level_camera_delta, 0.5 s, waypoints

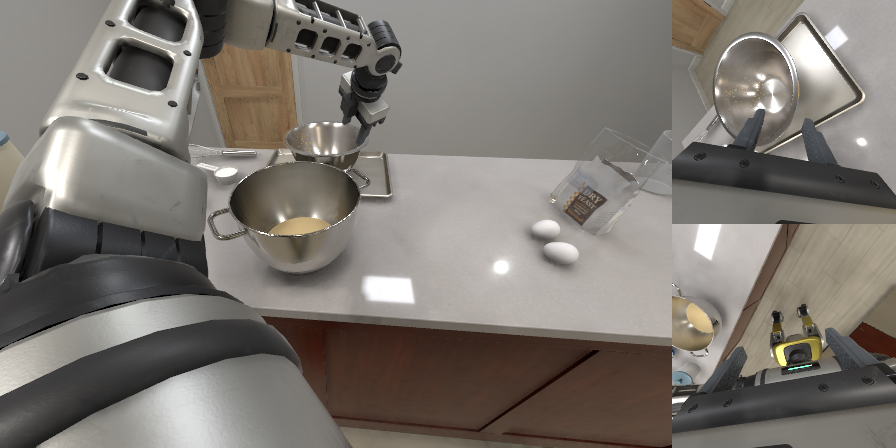R 174 -20 80, 0 100 0, 65 0 -76, 110. L 43 244 630, -13 84 52, 52 51 -69, 52. Camera 427, 0 66 76, 100 0 0

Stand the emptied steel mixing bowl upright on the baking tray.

R500500500 L502462493500500500500
